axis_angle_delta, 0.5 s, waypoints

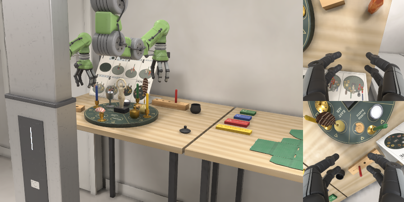R 539 -177 184, -1 0 -100, 62 78 0, 69, tips 18 -43 146, 18 43 146, -18 42 147, -18 -43 147. L 493 289 99, 0 0 -100, -6 100 0, 60, tips 19 38 147, 18 -38 147, -18 -38 147, -18 38 147. Base. Camera -1071 -1048 563, 84 48 -27, 50 -87 1

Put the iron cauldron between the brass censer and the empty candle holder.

right position: 7.1 -16.1 -9.2; rotation: -0.03 -0.06 1.00 7.8; gripper: 7.0; thumb: 0.0 0.0 0.0; index: 0.0 0.0 0.0; middle: 0.0 0.0 0.0; ring: 0.0 0.0 0.0
left position: 0.0 0.0 0.0; rotation: 0.27 0.96 -0.02 0.1; thumb: 0.0 0.0 0.0; index: 0.0 0.0 0.0; middle: 0.0 0.0 0.0; ring: 0.0 0.0 0.0
base: 0.0 0.0 0.0
